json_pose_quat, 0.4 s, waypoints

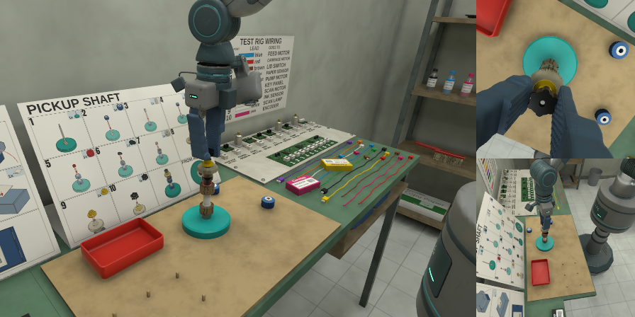R 622 121 986, 0 0 -100, -2 -100 0, 24. Base. Camera 283 630 1248, 43 -80 -41, -87 -50 6
{"arm": {"position": [0.622, 0.121, 0.986], "rotation": [0.002, -1.000, 0.011, -0.001], "gripper": 0.024}, "base": [0.000, 0.000, 0.000]}

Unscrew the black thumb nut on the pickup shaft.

{"arm": {"rotation": [0.001, -1.000, 0.011, -0.003], "gripper": 0.038}}
